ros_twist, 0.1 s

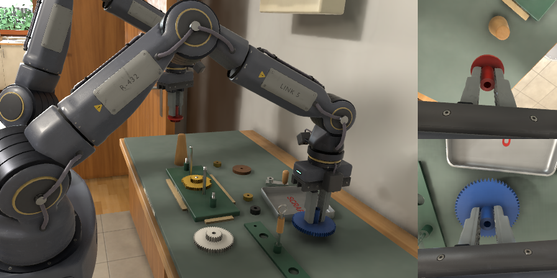R 600 -255 942, 0 0 -100, 100 -7 -1, 17. L 463 256 1049, 0 0 -100, -90 -44 0, 17. Base. Camera 106 -772 1330, 40 86 -32, 91 -40 5

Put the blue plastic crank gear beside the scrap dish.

right_twist: {linear: {x: -0.003, y: 0.002, z: -0.043}, angular: {x: 0.00, y: 0.00, z: 0.00}}
right_gripper: {position: 0.012}
left_twist: {linear: {x: 0.000, y: 0.000, z: 0.000}, angular: {x: 0.00, y: 0.00, z: 0.00}}
left_gripper: {position: 0.011}
cmd_vel: {linear: {x: 0.000, y: 0.000}, angular: {z: 0.00}}
